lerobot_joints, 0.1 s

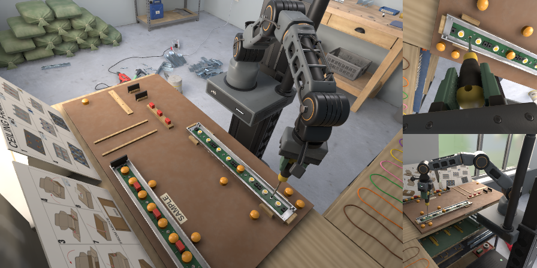R joints -54 44 62 0 73 21, 395 469 207, 0 0 -100, 56 -83 0, 31. Torso joints 540. Base. Camera 850 581 680, -50 -50 -71, -77 64 9
{"j1.pos": -54.4, "j2.pos": 43.9, "j3.pos": 62.5, "j4.pos": 0.0, "j5.pos": 73.4, "j6.pos": 20.6, "grip.pos": 33, "t1.pos": 540.2, "forward.pos": 0.0, "left.pos": 0.0, "turn_left.pos": 0.0}

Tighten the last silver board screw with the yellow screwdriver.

{"j1.pos": -54.4, "j2.pos": 44.1, "j3.pos": 62.6, "j4.pos": -0.1, "j5.pos": 73.1, "j6.pos": 48.1, "grip.pos": 23, "t1.pos": 540.1, "forward.pos": 0.0, "left.pos": 0.0, "turn_left.pos": 0.0}
